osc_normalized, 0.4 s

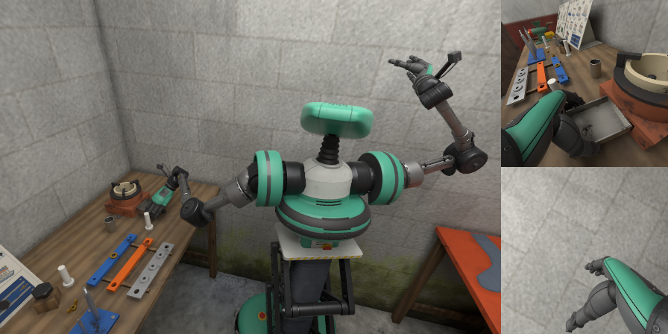R 205 -265 772, 86 44 25, 45 -89 3, 96, tips 15 -12 123, 21 106 124, 4 106 125, -13 107 122, -28 104 102. L 328 696 35, 19 41 -89, 90 -43 0, 77, tips 15 -2 124, 21 -94 125, 4 -94 125, -12 -94 122, -28 -98 106. Base. Camera -683 342 871, 86 -10 -51, -8 -100 5

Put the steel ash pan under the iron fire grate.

[0.000, 0.000, 0.000, 0.000, 0.000, 0.000, -1.00, 0.000, 0.000, 0.000, 0.000, 0.000, 0.000, 0.000, 0.000, 0.000, 0.000, 0.000, 0.000, 0.000, 0.000, 0.000, 0.017, 0.025, 0.001, -0.003, 0.000, 0.027, -0.29, 0.000, -0.026, -0.003, 0.000, 0.000, 0.000, 0.000, 0.000, 0.000, 0.001, 0.000, -0.004, 0.001, 0.006, 0.003, 0.000, 0.000, 0.000]
